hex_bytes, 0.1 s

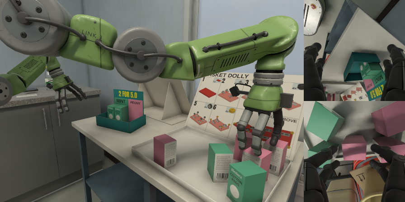R 271 206 407, -1 100 0, 82 0 57, 66, tips 18 -41 147, 18 41 147, -18 41 146, -18 -41 146. L -393 205 845, 36 93 10, 23 -19 95, 126, tips 19 74 147, 18 -74 146, -18 -74 146, -18 74 147. Base. Camera 320, 0 23 97, 100 1 0

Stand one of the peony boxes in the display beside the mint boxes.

8028038848008008007A080080080080080080080080080080080080080080080080080080000A800800800800800800800800800800800800800800800
